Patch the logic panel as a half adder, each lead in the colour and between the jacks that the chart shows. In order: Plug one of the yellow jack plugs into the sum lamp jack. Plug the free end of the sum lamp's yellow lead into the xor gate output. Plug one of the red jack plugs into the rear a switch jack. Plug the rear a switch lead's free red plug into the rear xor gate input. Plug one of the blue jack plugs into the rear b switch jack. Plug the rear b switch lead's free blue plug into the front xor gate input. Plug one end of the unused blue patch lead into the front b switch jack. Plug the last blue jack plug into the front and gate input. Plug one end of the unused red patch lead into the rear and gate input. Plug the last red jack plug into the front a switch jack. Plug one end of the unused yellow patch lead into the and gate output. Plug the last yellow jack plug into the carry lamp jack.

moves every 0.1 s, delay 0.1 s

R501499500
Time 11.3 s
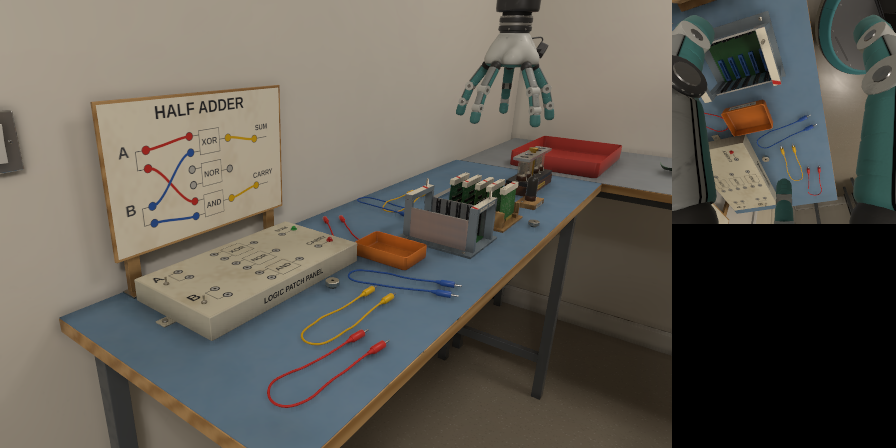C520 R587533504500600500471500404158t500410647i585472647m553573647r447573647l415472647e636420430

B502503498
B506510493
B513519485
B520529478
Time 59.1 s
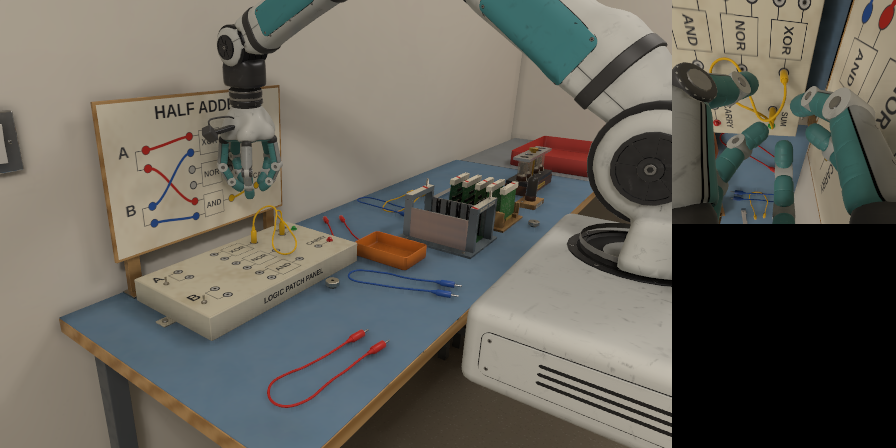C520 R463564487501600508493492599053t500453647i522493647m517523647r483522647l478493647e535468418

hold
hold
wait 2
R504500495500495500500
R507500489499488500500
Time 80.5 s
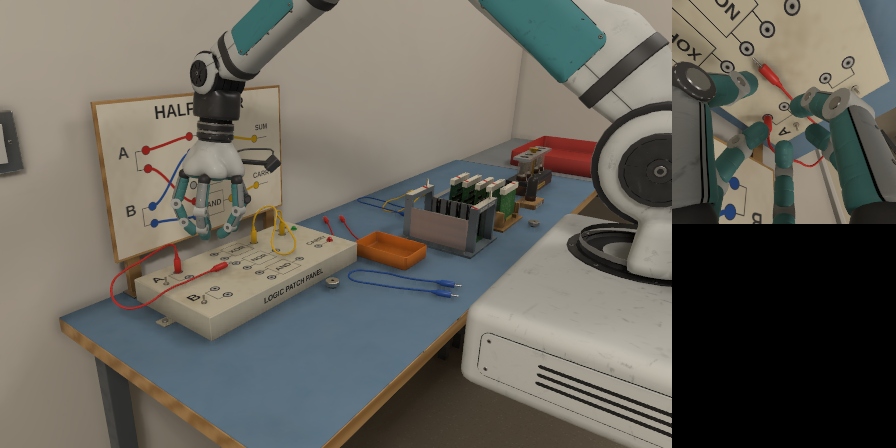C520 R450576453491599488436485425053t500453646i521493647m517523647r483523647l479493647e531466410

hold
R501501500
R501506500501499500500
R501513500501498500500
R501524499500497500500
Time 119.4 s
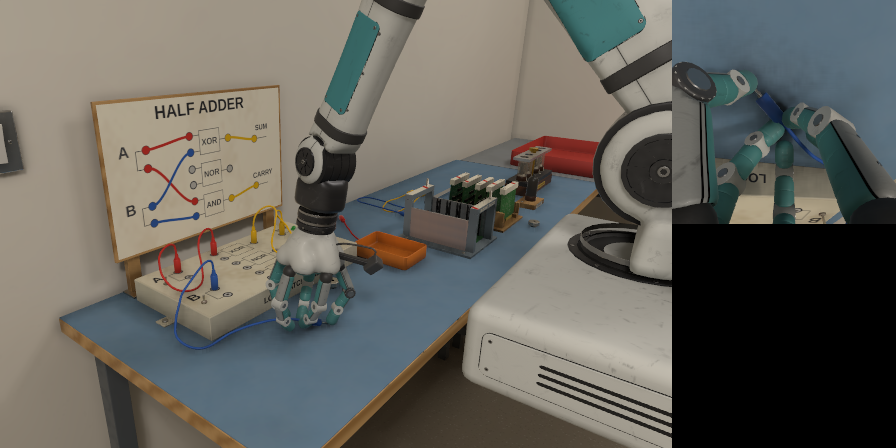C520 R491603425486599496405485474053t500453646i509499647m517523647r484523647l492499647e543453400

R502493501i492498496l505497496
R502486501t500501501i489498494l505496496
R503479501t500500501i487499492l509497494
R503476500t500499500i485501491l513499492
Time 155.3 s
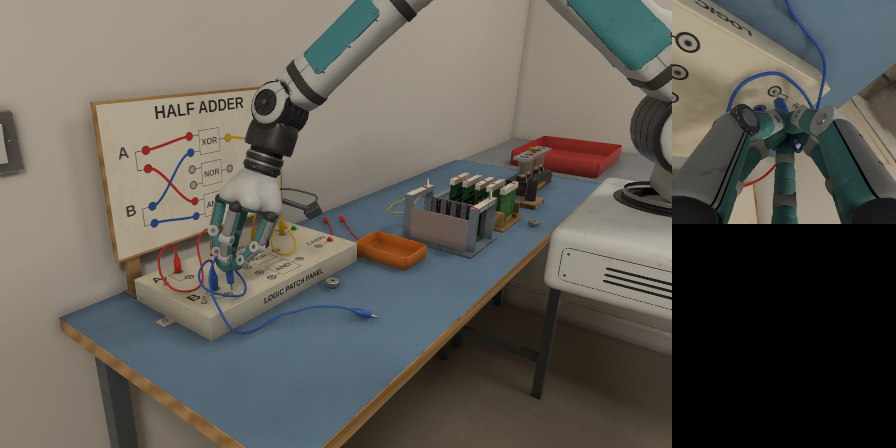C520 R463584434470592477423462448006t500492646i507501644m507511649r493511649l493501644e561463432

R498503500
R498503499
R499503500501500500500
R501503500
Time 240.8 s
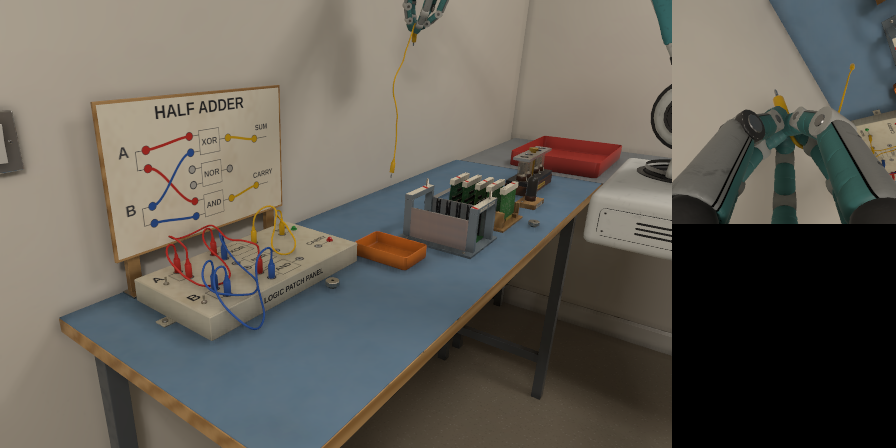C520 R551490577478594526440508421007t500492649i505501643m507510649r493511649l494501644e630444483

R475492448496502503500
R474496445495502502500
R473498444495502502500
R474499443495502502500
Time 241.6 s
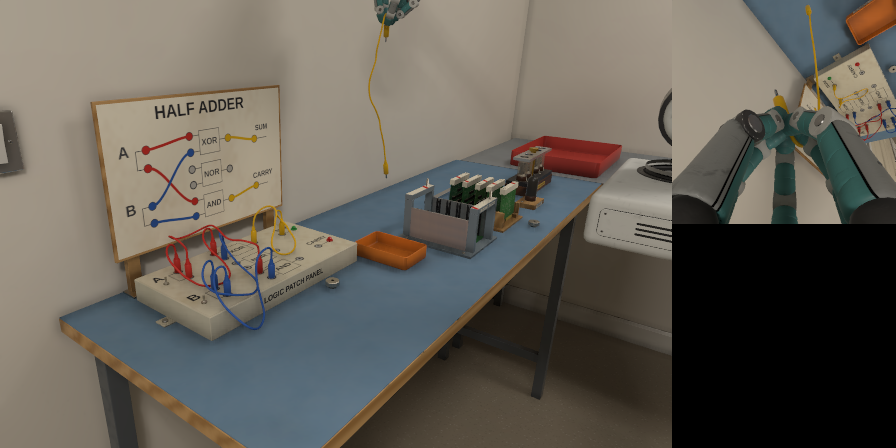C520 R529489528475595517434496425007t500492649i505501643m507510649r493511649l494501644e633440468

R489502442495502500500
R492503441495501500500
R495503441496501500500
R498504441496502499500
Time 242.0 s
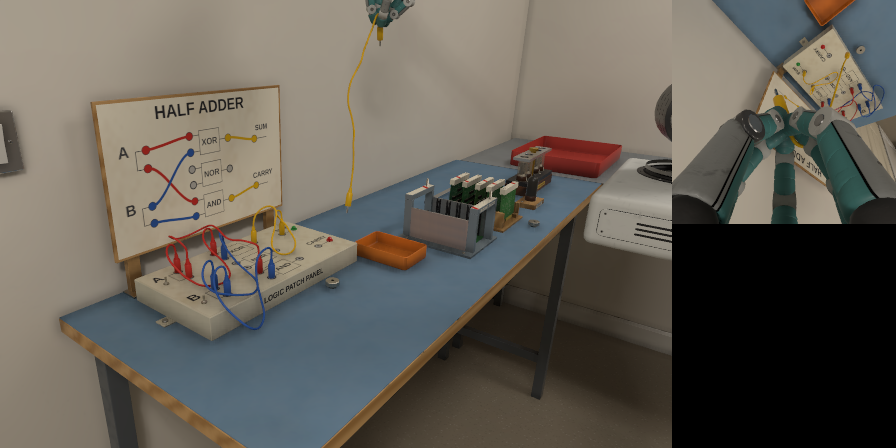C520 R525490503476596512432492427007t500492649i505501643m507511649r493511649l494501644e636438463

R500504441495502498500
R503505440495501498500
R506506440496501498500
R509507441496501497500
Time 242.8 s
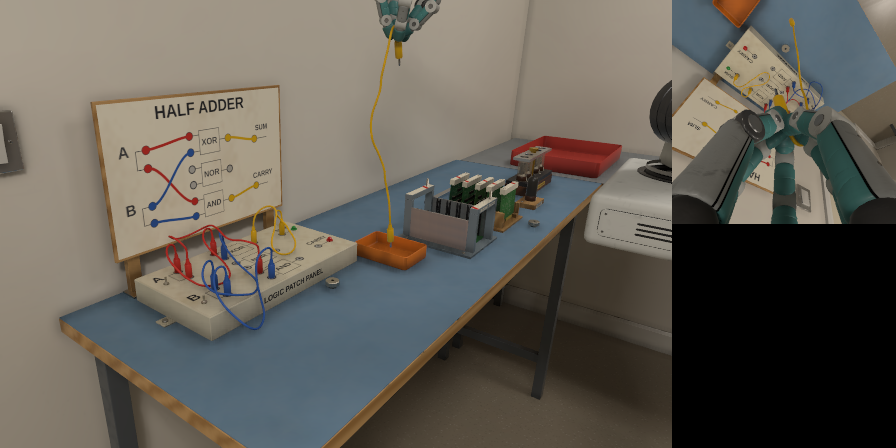C520 R529497453484599503428490431007t500492649i505501643m507511649r493511649l494501644e641438457

R505515462497501497500
R505517468497501497500
R504519472498501497500
R503521477498501497500
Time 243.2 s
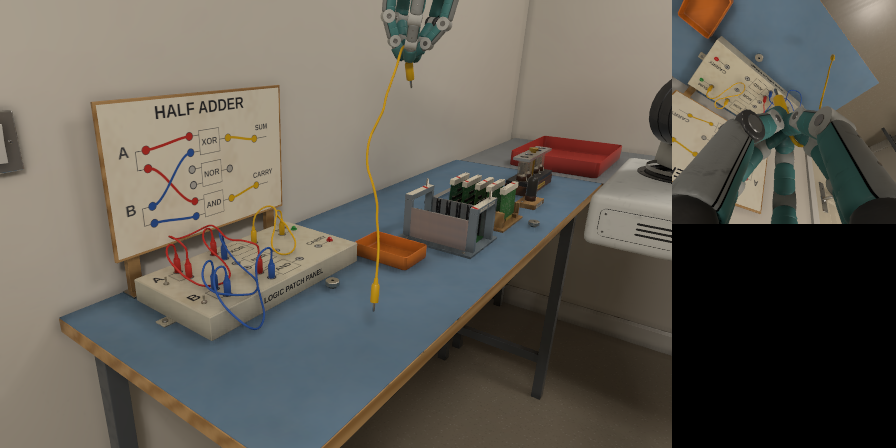C520 R530505439488599500427492433007t500492649i505501643m507511649r493511649l494501644e638438455

R502523482499501497500
R501525488499501497500
R500527493499501498500
R499529499499501498500
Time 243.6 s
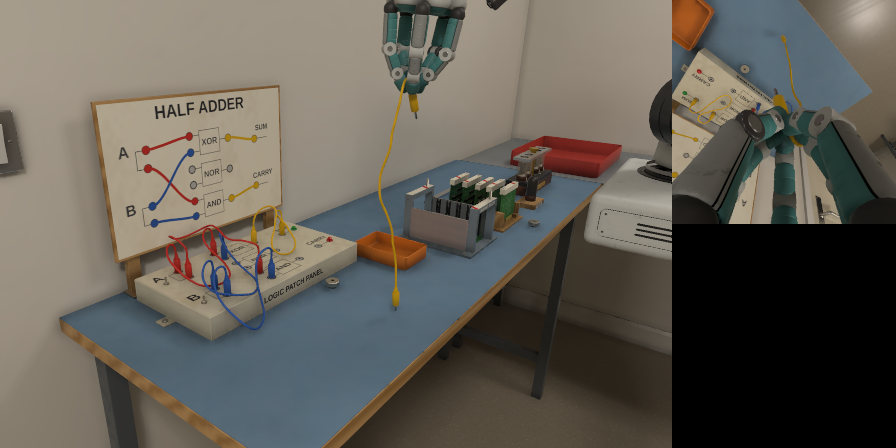C520 R530516432493600499425494434007t500492649i505501643m507511649r493511649l494501644e634439454

R497529503499501498500
R493530508
R490530511498500500500
R487529514497500501500
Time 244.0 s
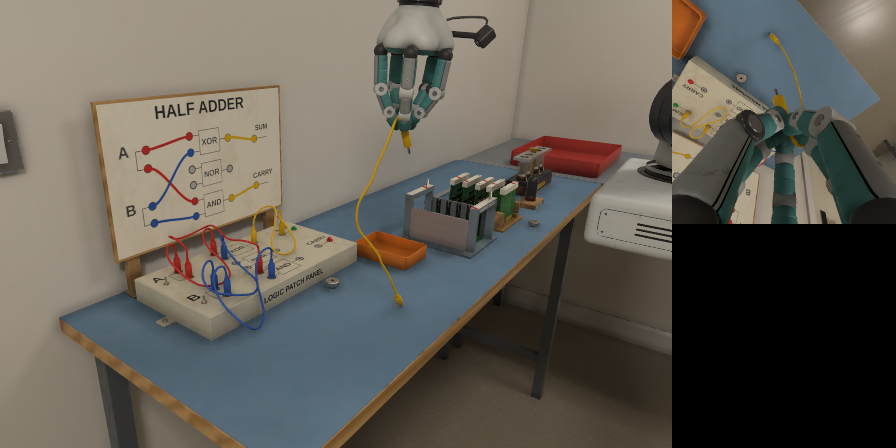C520 R527529435495600498425495435007t500492649i505501643m507511649r493511649l494501644e628440453

R485528518497501502500
R482528521496501503500
R480526522496500504500
R486516515497500504500
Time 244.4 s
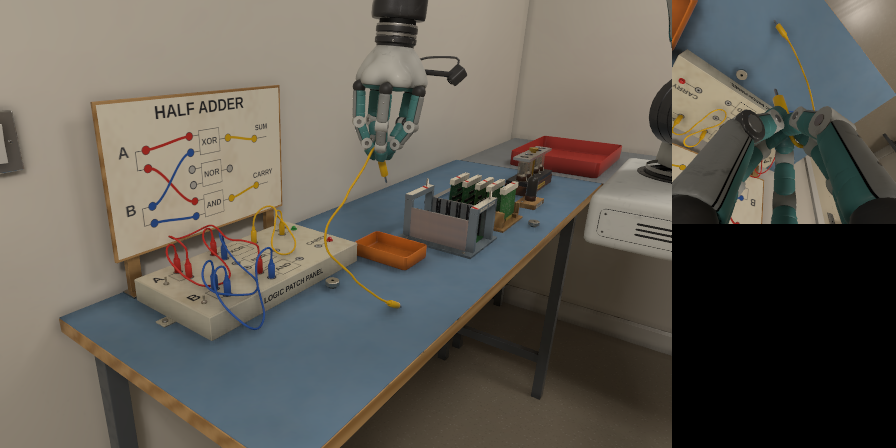C520 R519542443491599492424488436007t500492649i505501643m507511649r493511649l494501644e620443455

R495505506
hold
hold
R502499500
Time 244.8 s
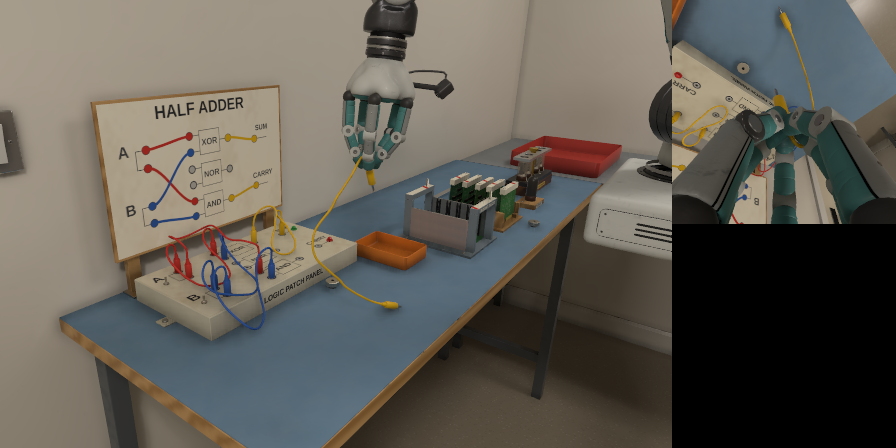C520 R517543444490599491425486436007t500492649i505501643m507511649r493511649l494501644e619443455

hold
R501499501
R492508510498500502500
R480519521496500504500
R472527529494500506500
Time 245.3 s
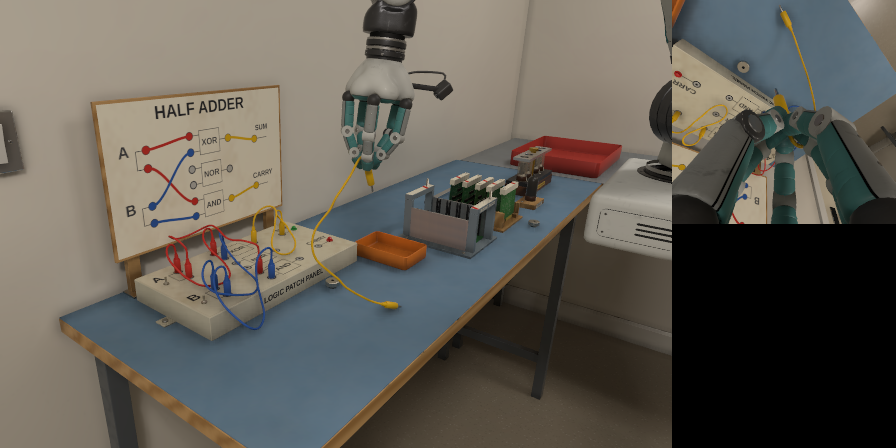C520 R515546447488599489425484436007t500492649i505501643m507511649r493511649l494501644e615445457

R471529530494500507500
R473528529494500507500
R474527527494500507500
R476526525495501507500
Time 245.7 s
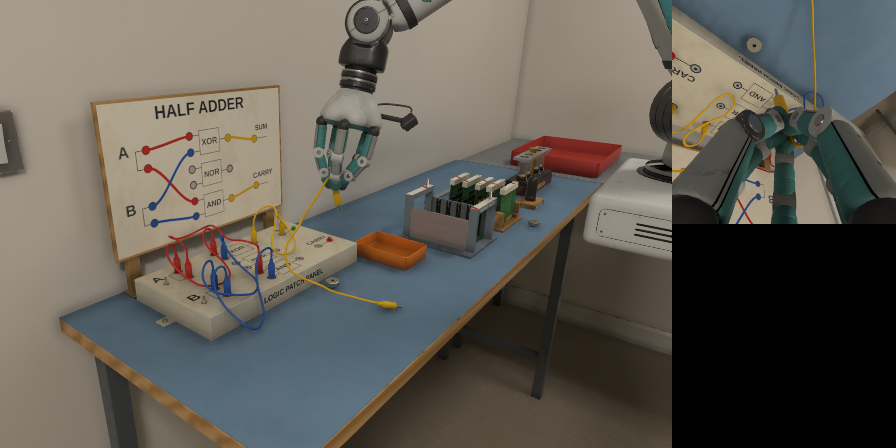C520 R502558459479596480427471438007t500492649i505501643m507511649r493511649l494501644e603452463

R479524523496501506500
R483522519496500505500
R486520515496500505500
R490518512497500504500
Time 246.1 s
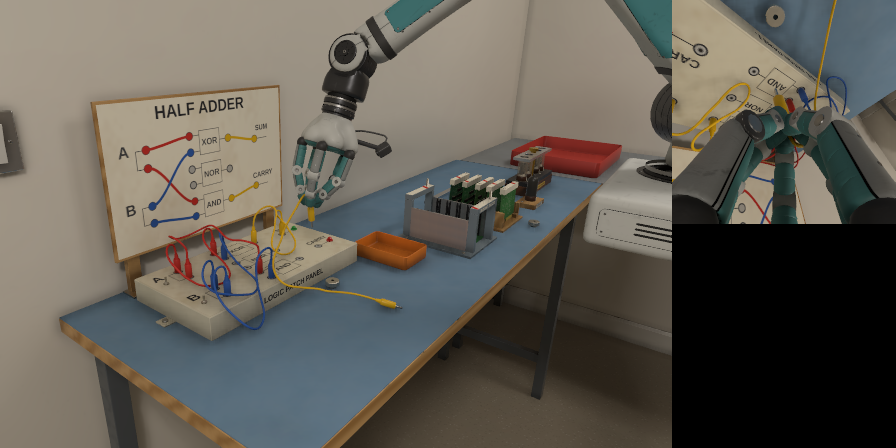C520 R492569467472592474429462441007t500492649i505501643m507511649r493511649l494501644e595458468

R492515509
R496513506499500502500
R499511503
R501508501
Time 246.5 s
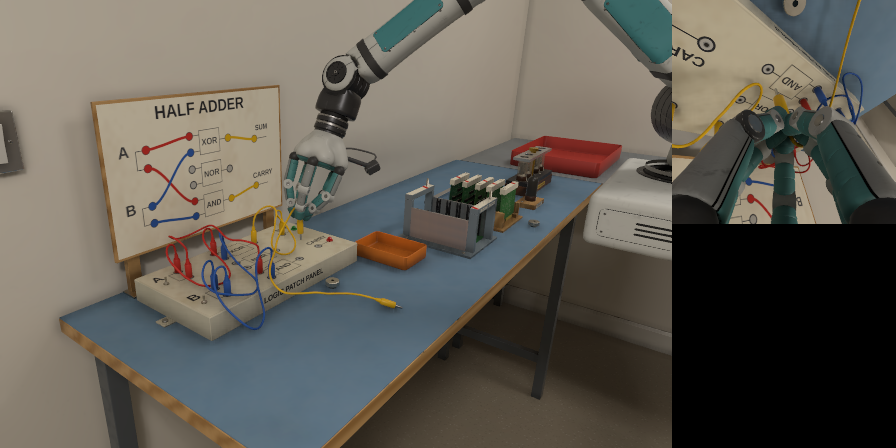C520 R489576471469591472431458442007t500492649i505501643m507511649r493511649l494501644e591462471

R501505500
R501503500
hold
hold
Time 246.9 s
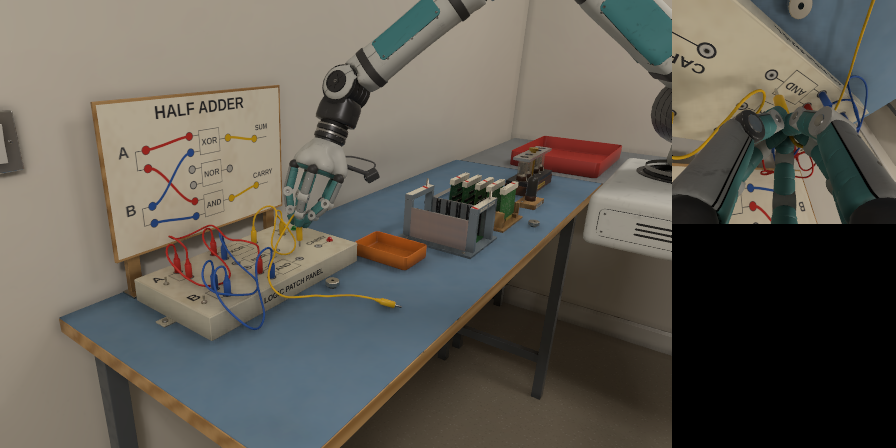C520 R489578471469591472431458442007t500492649i505501643m507511649r493511649l494501644e590463471

hold
hold
hold
R502498501
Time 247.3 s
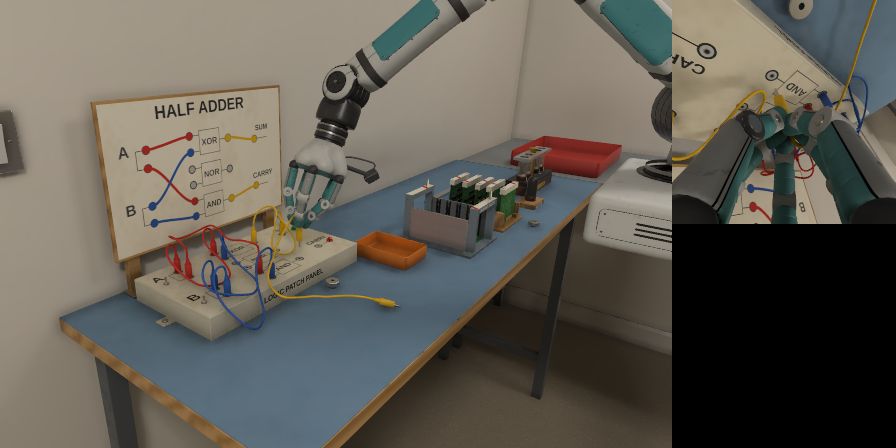C520 R489578471469591472431458442007t500492649i505501643m507511649r493511649l494501644e590463471

hold
hold
R502499500
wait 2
R505502500500500501500
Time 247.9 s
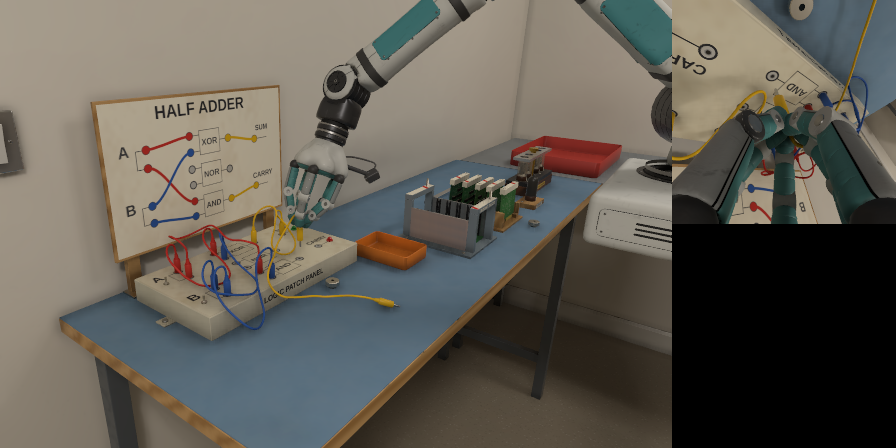C520 R489578471469591472431458442007t500492649i505501643m507511649r493511649l494501644e591463471

R508505500501501502500
R508507500501501502500
R506507500500500502500
R502507500500500502500
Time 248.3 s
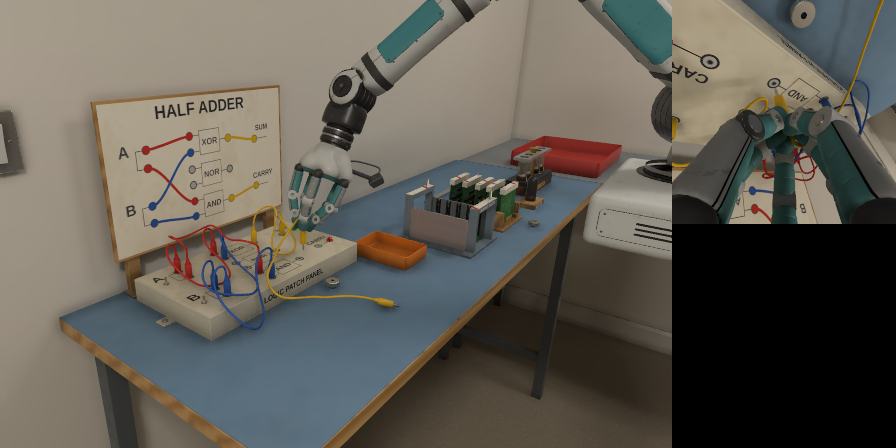C520 R491581471467590473431457442007t500492649i505501643m507511649r493511649l494501644e591462471

R499504499
hold
hold
hold
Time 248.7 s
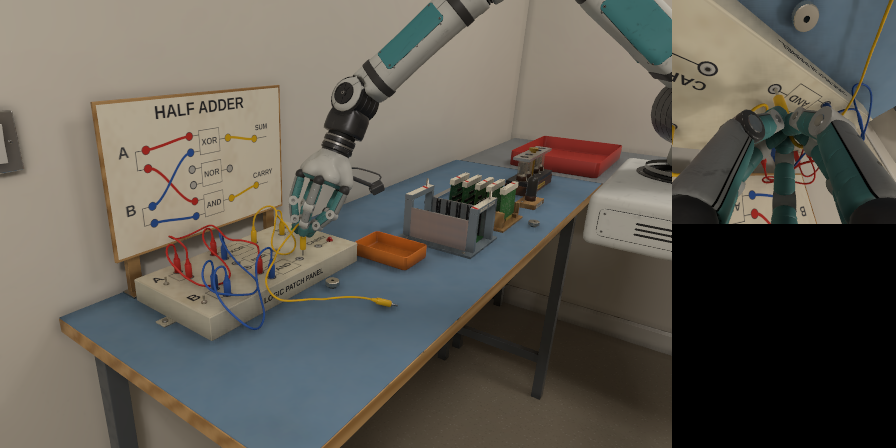C520 R490583471465590473432456442007t500492649i505501643m507511649r493511649l494501644e591463471

hold
hold
R501499500
hold
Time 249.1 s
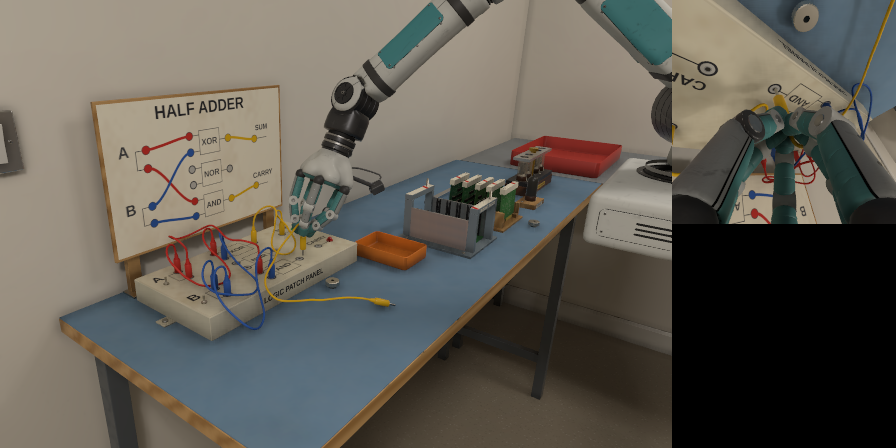C520 R491582471465590473432456442007t500492649i505501643m507511649r493511649l494501644e591463471

R500500500
R498501500
R497502500
R497502500
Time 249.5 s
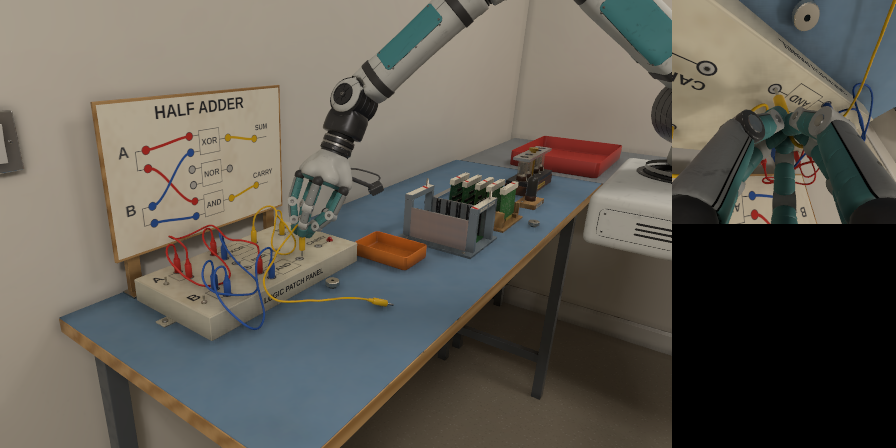C520 R490583471465590473432456442007t500492649i505501643m507511649r493511649l494501644e590464471

R498503499
R499503499
R501504500
R503504501
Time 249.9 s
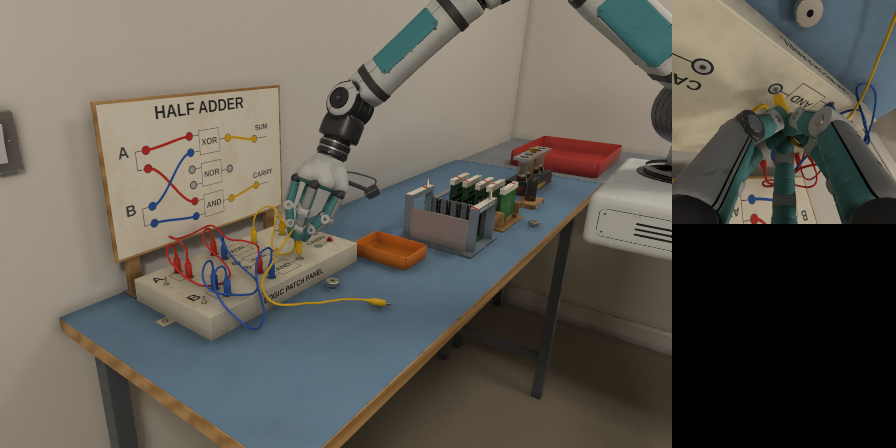C520 R488585470465590473432456442007t500492649i505501643m507511649r493511649l494501644e588465471

hold
hold
hold
hold
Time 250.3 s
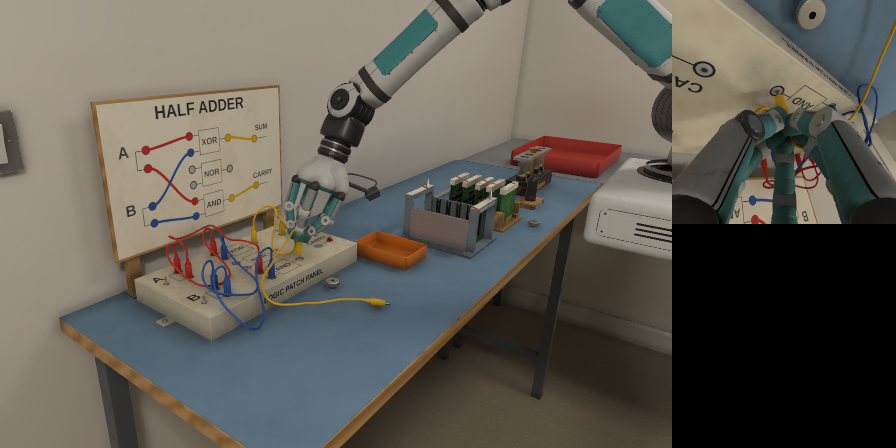C520 R488585471465590473432456442007t500492649i505501642m507511649r493511649l494501644e588465471

hold
hold
hold
hold
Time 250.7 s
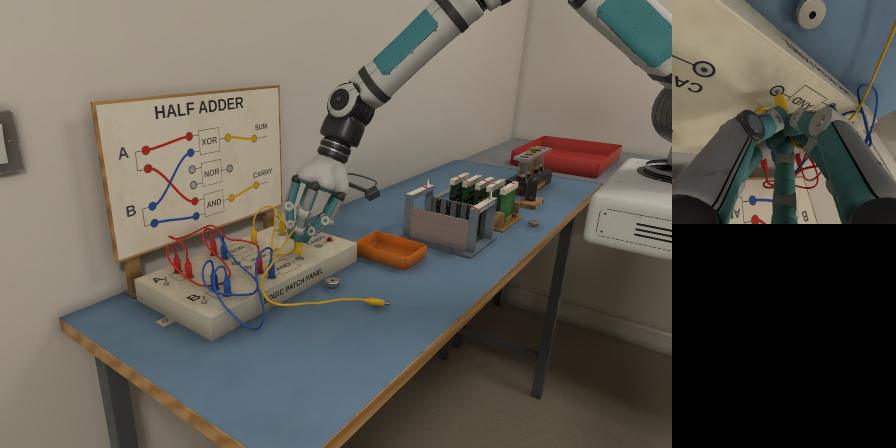C520 R488585471465590473432456442007t500492649i505501642m507511649r493511649l494501644e588465471

hold
hold
hold
R503503500
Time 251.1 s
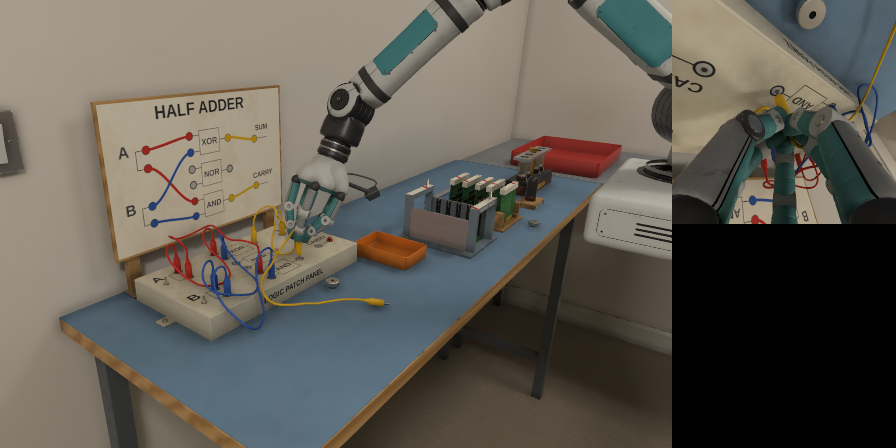C520 R488585471465590473432456442007t500492649i505501642m507511649r493511649l494501644e588465471

R504505500
R503508500
R502508500
R503510500500500500500
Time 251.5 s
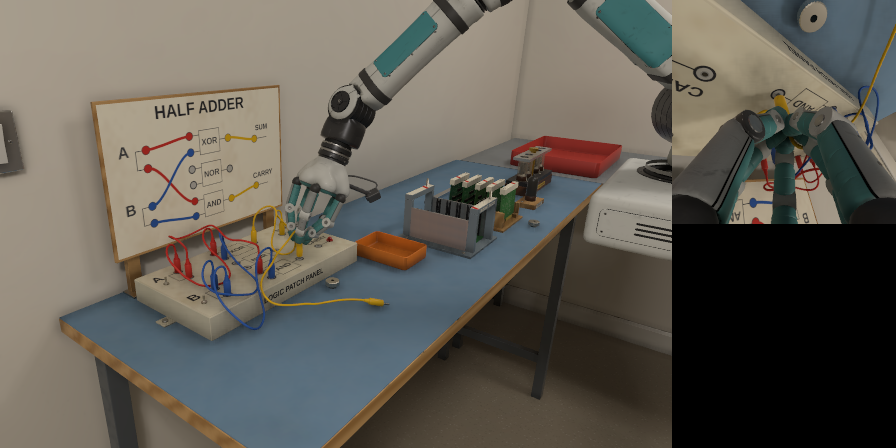C520 R489587471465589473432455442007t500492649i505502642m507511649r493511649l495501644e588466471

R503512500
R502513500
R502512499
R502510499
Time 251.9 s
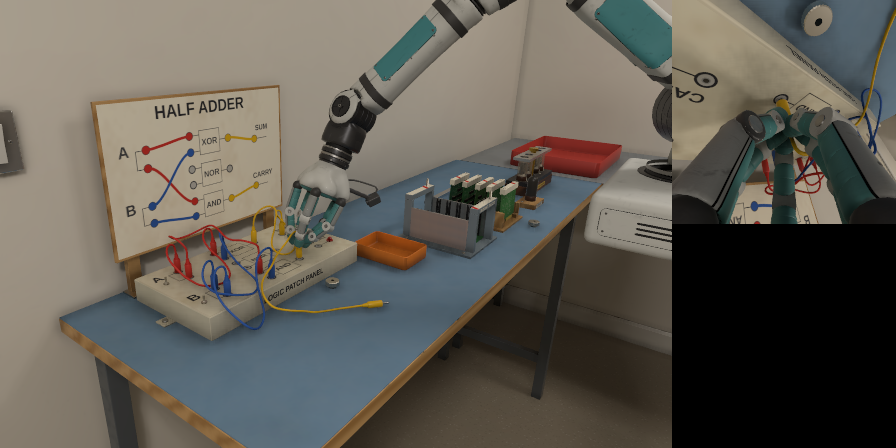C520 R489589471464589473432455442009t500492648i505502642m508513649r491512650l494502643e587467472

hold
hold
R502504499
R502501499
R502498499
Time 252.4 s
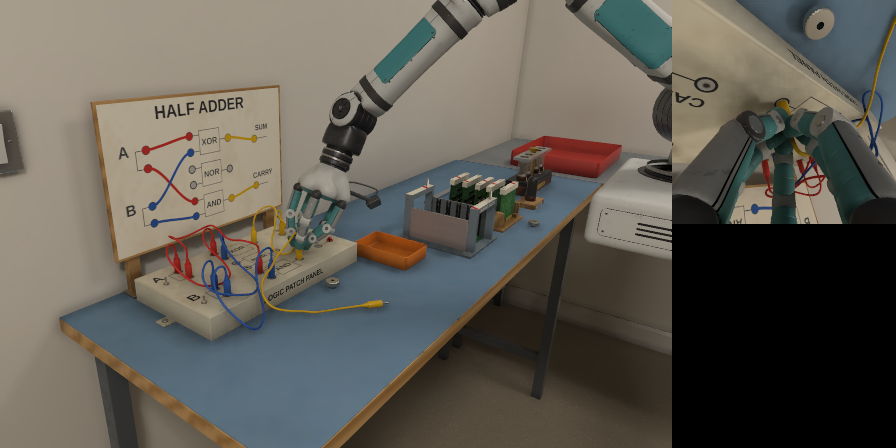C520 R489589471464589473432455442009t500492648i505502642m508512649r491512650l494501643e587467472

R502495499
hold
hold
hold
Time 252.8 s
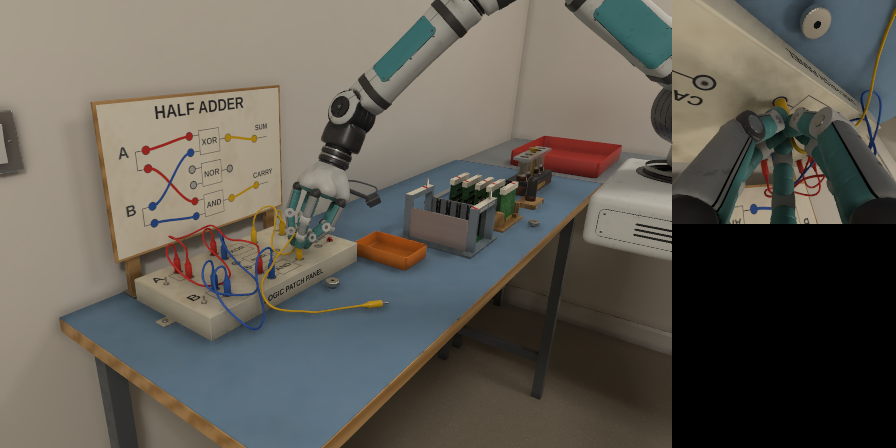C520 R489589470465590473432456442008t500492649i505502642m508512649r491511650l494501644e588466471

Rt500501497i508494505m504505500r496506500l493495503
Rt500487500i510494502m506508500r495509500l492495501
Rt500487500i510494502m506508500l491495501
Rt500487499i511495503m506508500r495508500l490495502
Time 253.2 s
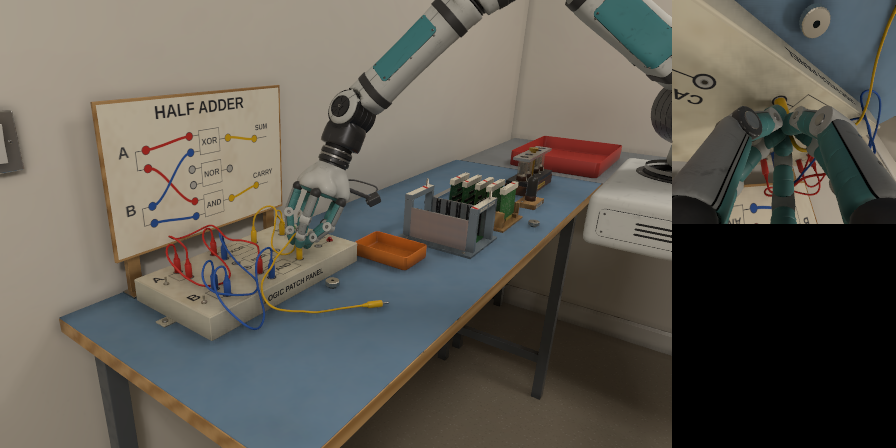C520 R489588471465590473432456442020t500485648i509498644m511516649r488516649l491498644e588466471

Rt500486497i510496503m506507499r494508499l490496502
Rt500484498m504504498r496505498l492497502
Rt500480499m502502498r498502497
Rt500483501
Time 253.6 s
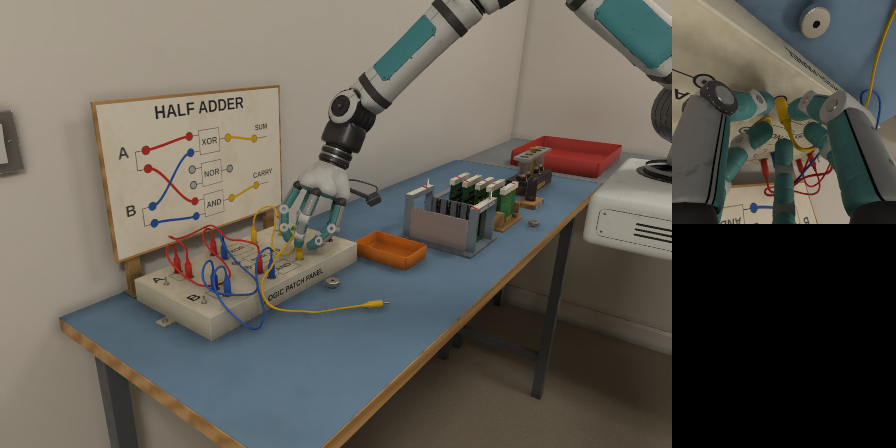C520 R489588471465590473432456442044t500467646i520494646m517522647r483523648l480494646e588466471

Rr500500499
Rt500495500
hold
hold
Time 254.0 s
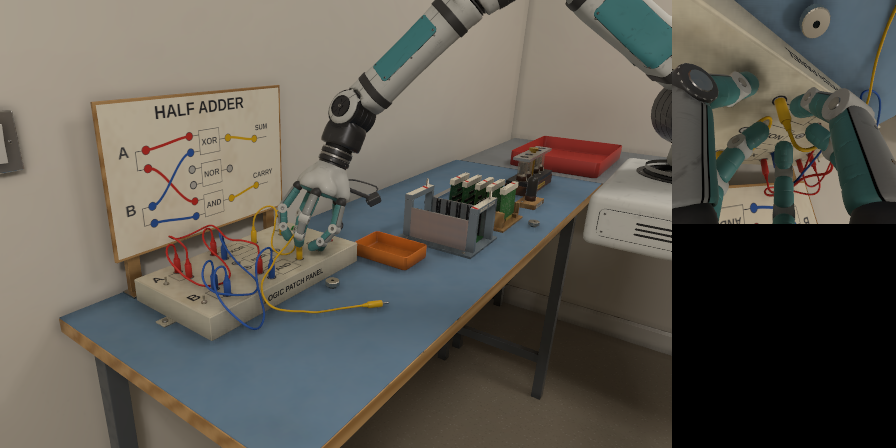C520 R489588471465590473432456442053t500453647i521493647m517523646r483523646l479493647e588466471

R501495500
R501490500
R502483500
R503476499
R507471494500502498500
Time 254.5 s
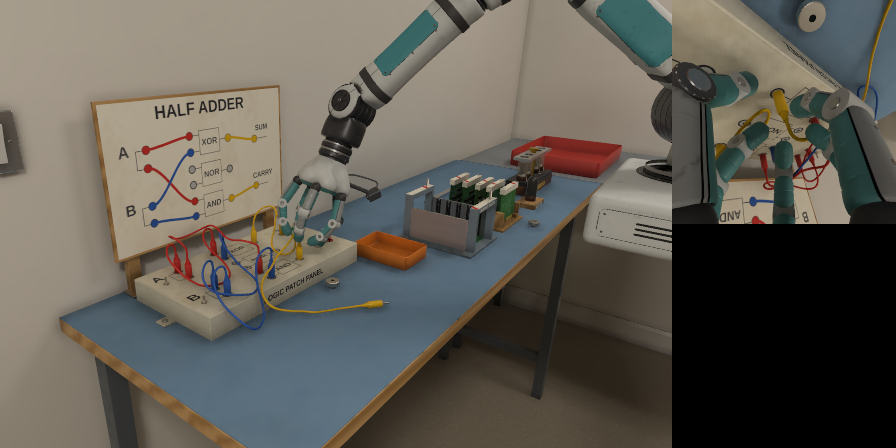C520 R489583471465590473432456442053t500453647i521493647m517523646r483523646l479493647e591463471

R513470488501505496500
R521474479502509493500
R529480471503513491500
R536488464504517489500
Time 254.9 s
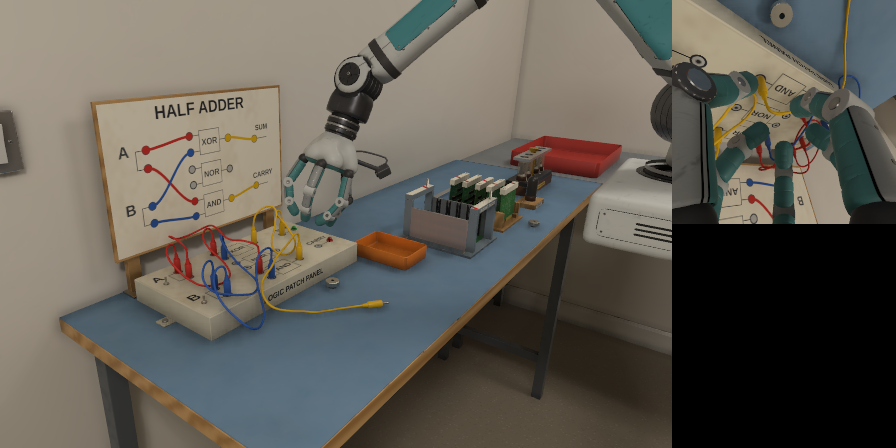C520 R496572464469593478423462448053t500453647i521493647m517523646r483523646l479493647e599454464

R540495460504519488500
R539503461505518489500
R534509466505516491500
R526517474504513493500
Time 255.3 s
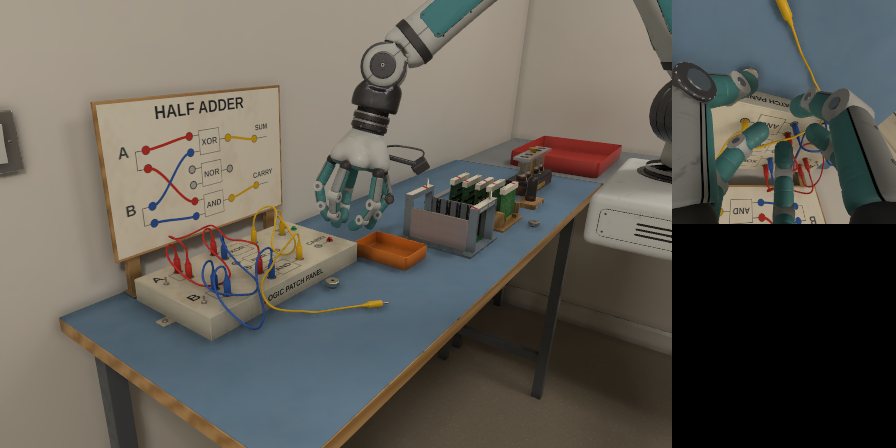C520 R512572448480598491408478468053t500453647i521493647m517523646r483523646l479493647e607449455

R518523482502510495500
R510526491501505497500
R505525497500502499500
R503519499
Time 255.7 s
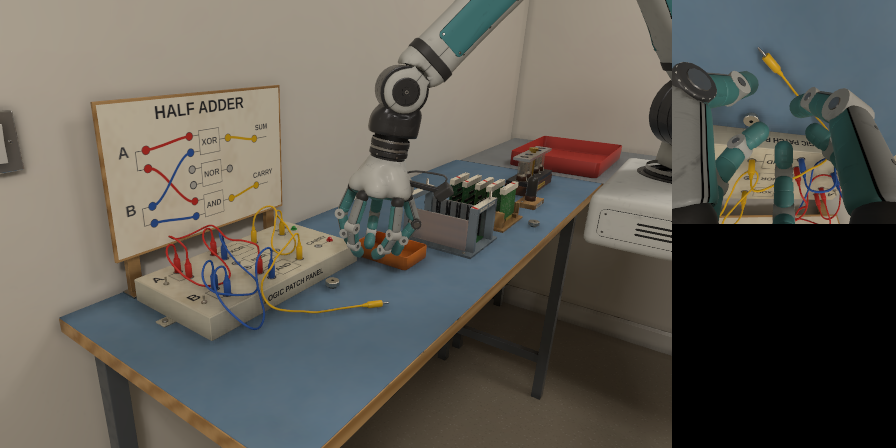C520 R518582442485599497404485478053t500453647i521493647m517523646r483523646l479493647e603452452

R502512500
R501505500
hold
hold
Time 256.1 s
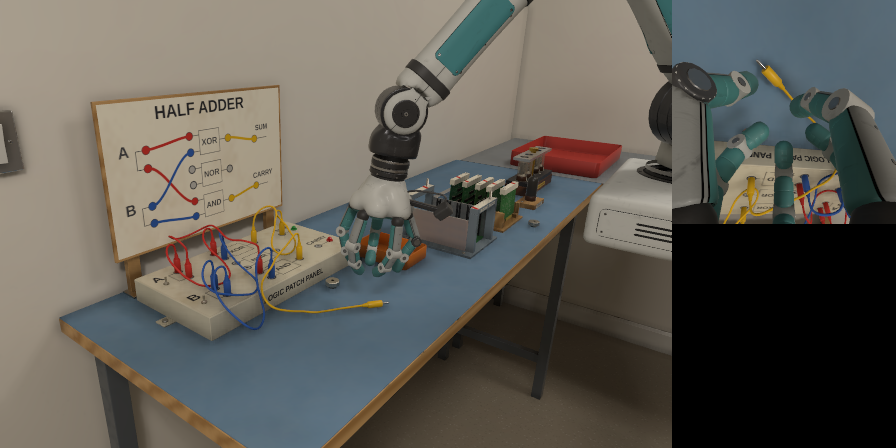C520 R518587442485599497403485479053t500453647i521493647m517523646r483523646l479493647e601453452

hold
R501505500
R500514500500499500500
R498525500500498500500
R497530499
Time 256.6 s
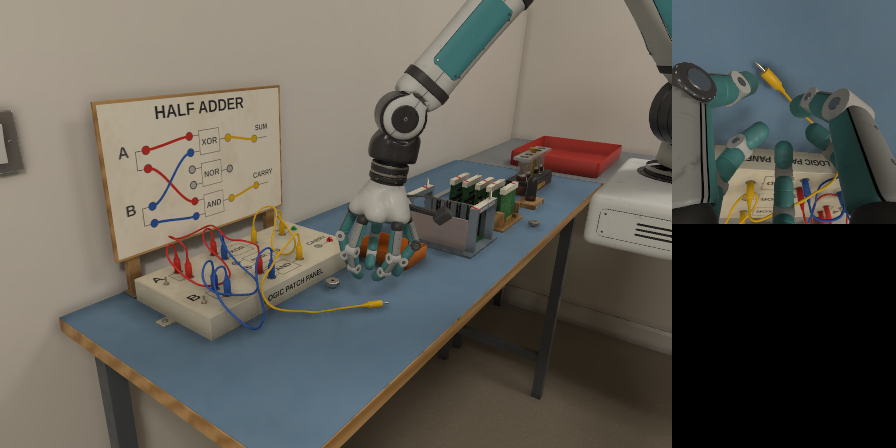C520 R518591441485599496404485478053t500453647i521493647m517523646r483523646l479493647e597457451

R498527499500499500500
R499519500
R500511500
R501506500
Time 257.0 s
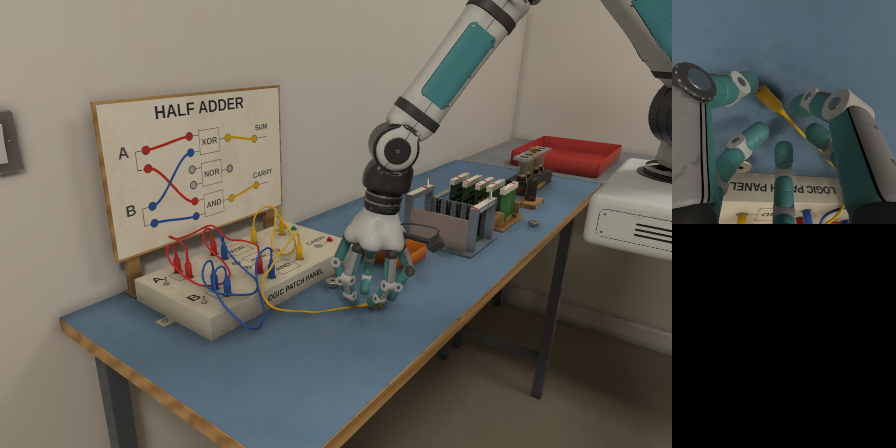C520 R517602441486599496404486477053t500453647i521493647m517523646r483523646l479493647e591462451

hold
hold
Ri491503500l509503500
hold
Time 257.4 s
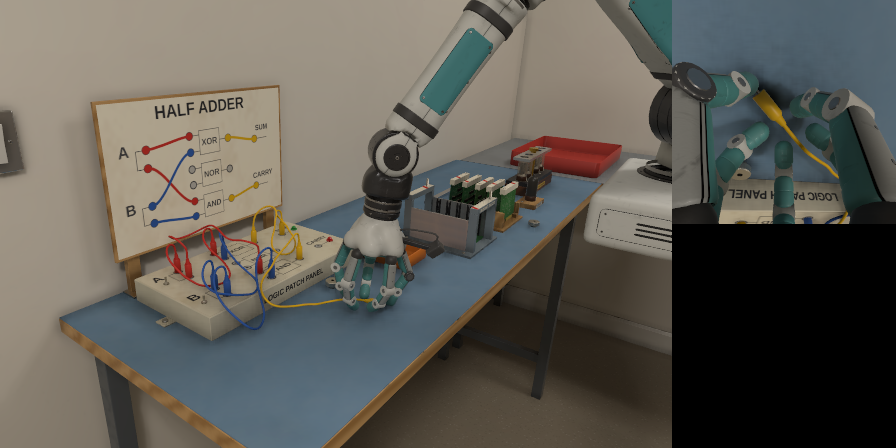C520 R517603441486599496404486477053t500453646i520494647m517523646r483523646l480494647e590462451

Ri491503499l509503499
Ri490503498l510503498
Rt500501500
Rt500501501l506502499
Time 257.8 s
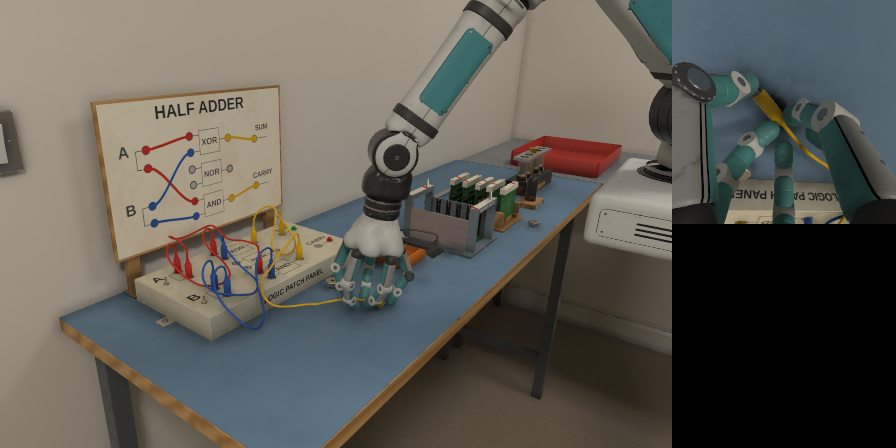C520 R517603441486599496404486477053t500453646i510497646m517523646r483523646l490497646e590462451

Ri494502498l507502498
Ri491502496l510502496
Ri488503494l513503494
Rt500499499i485503492l515503492
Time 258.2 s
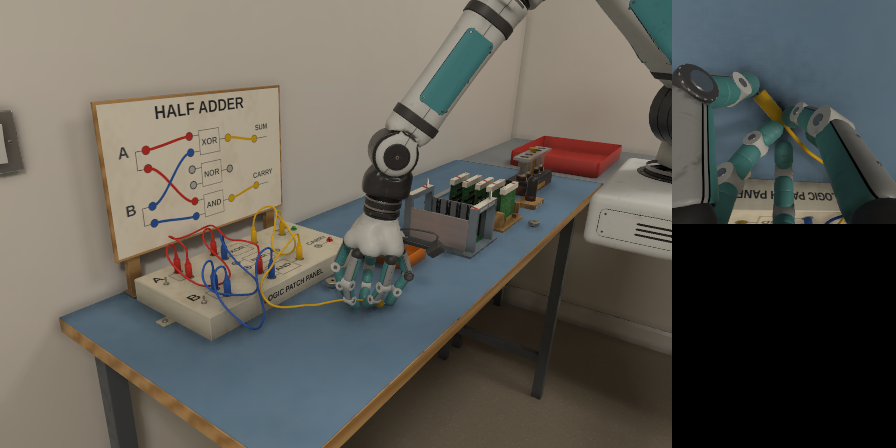C520 R517603441486599496404486477052t500454647i509498647m517523646r483523646l492498647e590462451

Ri482502490l516503491
Rt500498498i480502487l517502488
R500500500
R500499500
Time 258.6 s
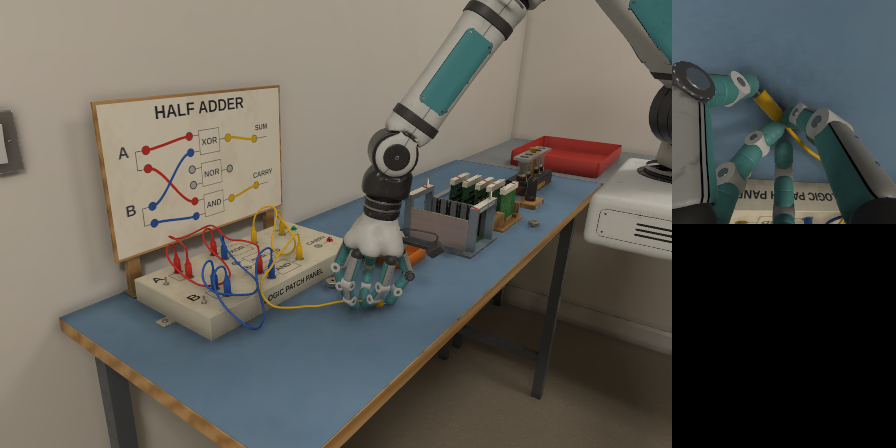C520 R517603441486599496404486477053t500453645i508498647m517523646r483523646l492498647e590462451

R501493500t500500502i497500498l503500498
R502487501t500501503i496499496l506499496
R503479501t500501502i495499495l508499495
R504475501i492499494l511499493
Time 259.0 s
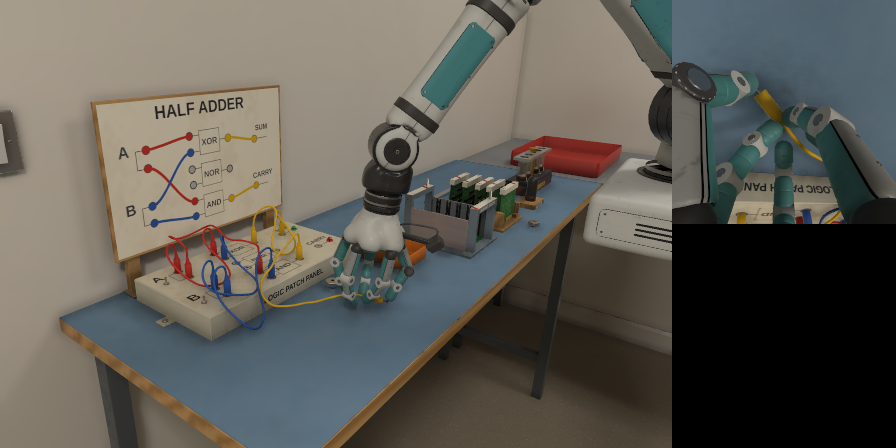C520 R517598441486599496404485477053t500453647i509498646m517523646r483523646l491498646e593459451

R503477500i488499493l513500492
R503483500i485500492l514501492
R502491500
hold
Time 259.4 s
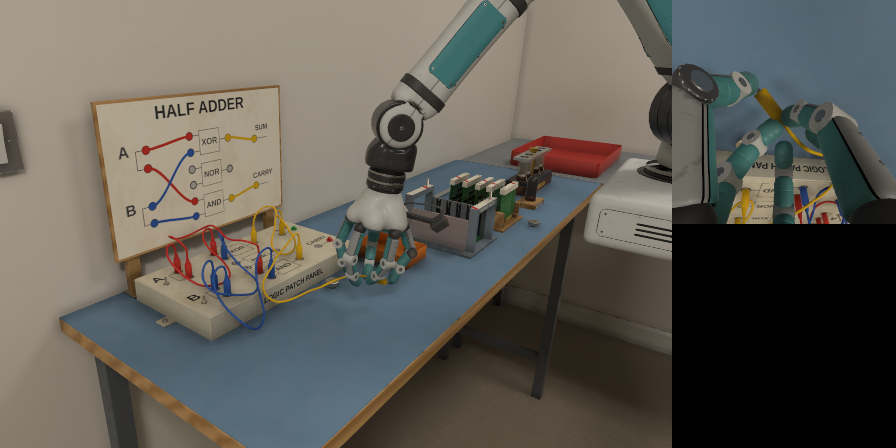C520 R517591441486599496404485477053t500454647i509497646m517523646r483523646l492497646e597456451

hold
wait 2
Rt500520501i485506489m494492501r506492501l513506490
Rt500515504i484506489l514506490
Rt500516503l514505490
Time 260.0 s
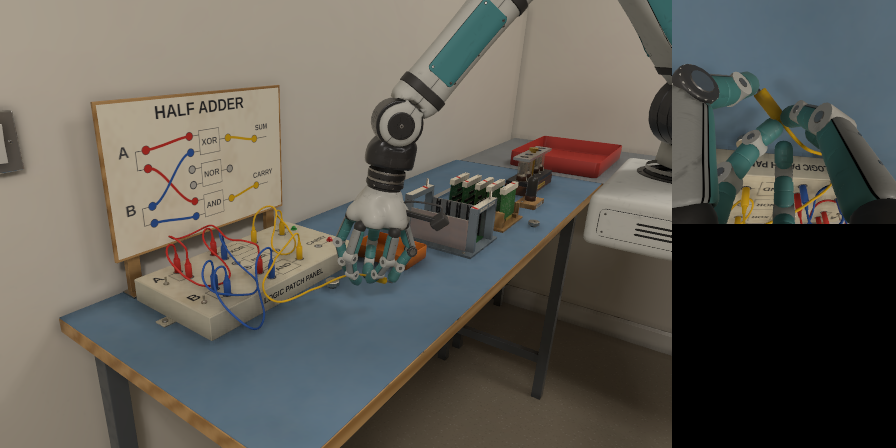C520 R517591441486599496404485477043t500462649i509499645m515520647r485521647l492499645e597456451

Rt500517500i485500491m494492500r506492500l514500492
Rt500518499m494492500r506492500l514498492
Rt500518498m494492499r506492499
Rt500522493i485501490m495493498r505493498l513500491
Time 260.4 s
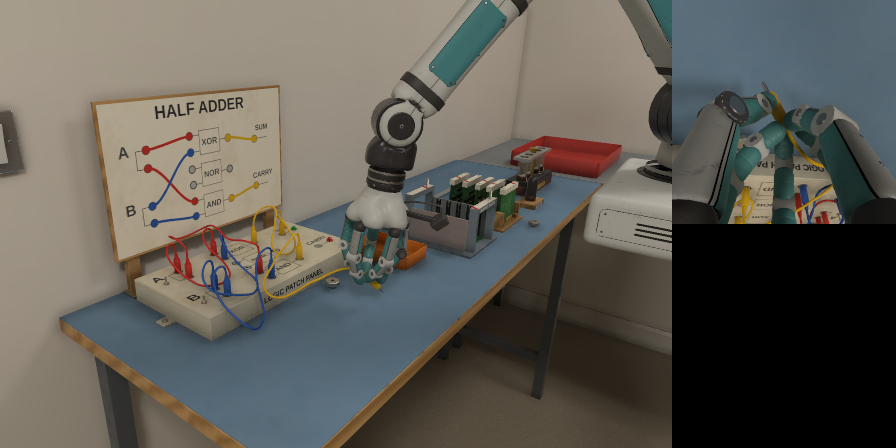C520 R517591441486599496404485477018t500480651i509500645m509513649r491513649l492500645e597456451

Rt500525489
hold
hold
hold
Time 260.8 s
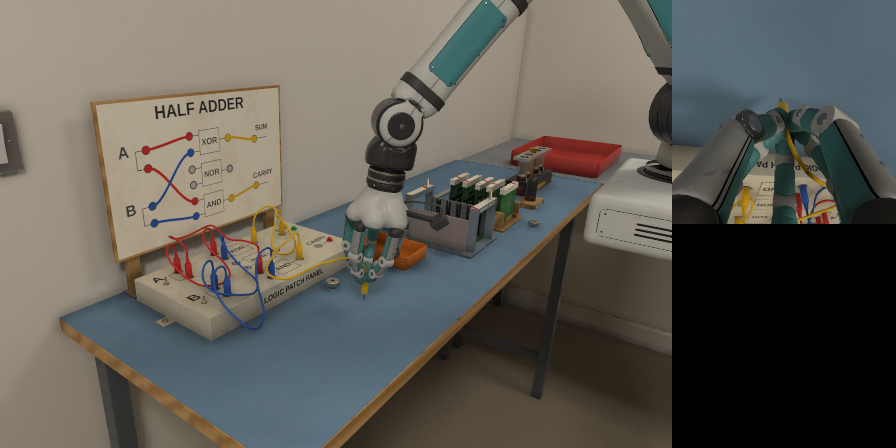C520 R517591441486599496404485477006t500495647i509501645m507513649r493511649l492500644e597456451

Rr504492496
hold
hold
hold
